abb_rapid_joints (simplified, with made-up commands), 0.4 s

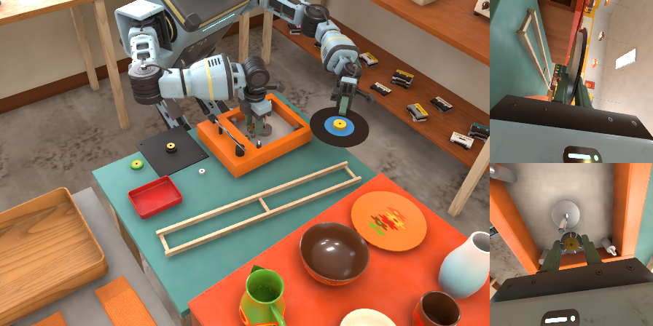R joints 132 44 -91 96 -83 94 -24, 552 -236 62, 0 1 -100, 97 -24 0, 39. L joints 118 9 -93 46 11 28 -14, 765 -73 132, 43 -90 -1, 1 0 100, 13. Torso joints 294. Camera 1231 -1097 1030, -44 54 -72, 75 66 3
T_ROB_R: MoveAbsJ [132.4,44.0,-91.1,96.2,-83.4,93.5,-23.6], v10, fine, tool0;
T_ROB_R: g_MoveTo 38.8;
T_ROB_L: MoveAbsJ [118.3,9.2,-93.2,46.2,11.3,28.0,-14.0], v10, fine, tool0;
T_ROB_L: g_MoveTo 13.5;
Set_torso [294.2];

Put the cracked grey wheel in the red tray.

T_ROB_R: MoveAbsJ [136.8,44.6,-89.2,94.2,-79.9,98.6,-25.5], v150, fine, tool0;
T_ROB_R: g_MoveTo 0.0;
T_ROB_L: MoveAbsJ [117.2,9.0,-92.4,45.7,11.5,28.3,-15.1], v20, fine, tool0;
T_ROB_L: g_MoveTo 0.0;
Set_torso [298.8];
